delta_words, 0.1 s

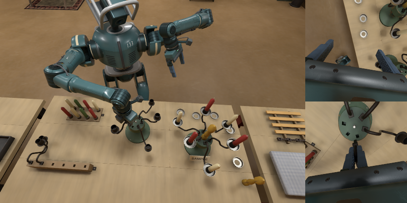R -116 645 308, 0 100 0, 79 0 -61, 8. L 149 536 584, 37 91 -21, -47 -1 -88, 110. Base. Camera 846, 1 83 56, 100 -1 0

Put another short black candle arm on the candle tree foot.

R right 9 away 4 ccw 4 close 8 L right 0
